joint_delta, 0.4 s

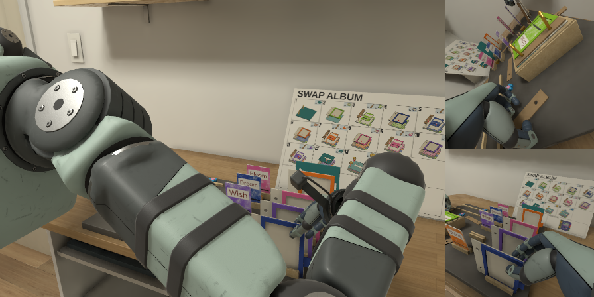R joints 139 122 51 115 63 -14 -74, 359 -363 114, 1 65 -76, 100 0 0, 14, tips 13 27 104, 18 53 105, 4 53 105, -11 53 102. L joints 108 28 31 93 1 -16 -90, 508 110 29, 0 0 -100, -29 96 0, 20, tips 13 -17 91, 14 -62 92, 6 -37 62, -8 -33 56. Torso joints 711. Base. Camera -209 -526 470, 83 45 -33, 47 -88 -3

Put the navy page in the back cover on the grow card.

R500500500500500500500490t500504500i500493500m500495500r500494500 L481493500487492506497501t500500500i500500500m500500500r500500500 B500500500
